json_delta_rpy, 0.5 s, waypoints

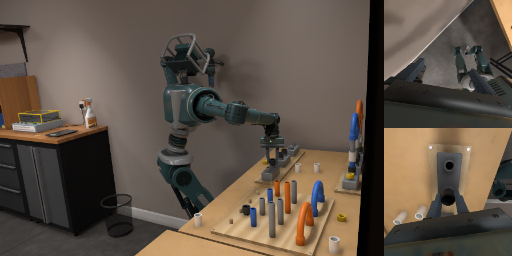R 314 -405 70, -1 0 -100, -81 59 1, 30. L 302 269 412, 0 -1 -100, -27 -96 1, 110. Base. Camera -539 -1703 585, 32 92 -21, 94 -34 -8

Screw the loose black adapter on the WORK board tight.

{"right": {"position": {"x": 0.0, "y": 0.2, "z": 0.0}, "rotation": {"roll": 0.0, "pitch": 0.0, "yaw": 0.5}, "grip": 0.41}, "left": {"position": {"x": 0.0, "y": 0.2, "z": -0.1}}, "base": {"forward": 0.0, "left": -0.1, "turn_left": 0.0}}
